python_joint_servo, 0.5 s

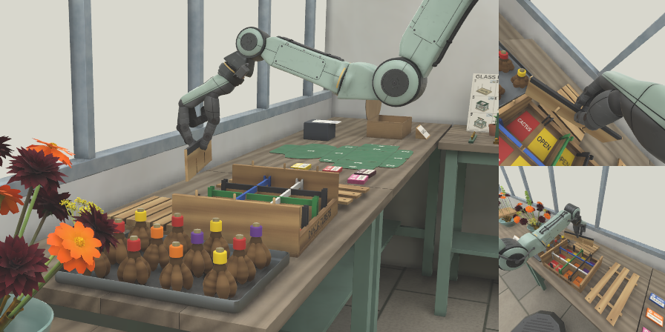R joints 33 20 88 10 -72 -16, 632 -300 202, 1 0 -100, 95 -30 1, 2, tips 20 45 148, 31 66 150, 9 66 150, -13 51 68. Torso joints 814. Base. Camera 776 1284 467, -16 -97 -20, -99 16 1
arm.servo_j([0.582, 0.350, 1.538, 0.177, -1.255, -0.278])
arm.gripper.move(0.002)
arm.move_thumb(0.020, 0.045, 0.148)
arm.move_index(0.031, 0.066, 0.150)
arm.move_middle(0.009, 0.066, 0.150)
arm.move_ring(-0.013, 0.051, 0.068)
torso.move(0.814)
base.move(0.000, 0.000, 0.000)

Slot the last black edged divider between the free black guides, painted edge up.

arm.servo_j([0.649, 0.328, 1.576, 0.430, -1.403, -0.681])
arm.gripper.move(0.000)
arm.move_thumb(0.020, 0.055, 0.145)
arm.move_index(0.030, 0.061, 0.149)
arm.move_middle(0.008, 0.061, 0.148)
arm.move_ring(-0.013, 0.052, 0.068)
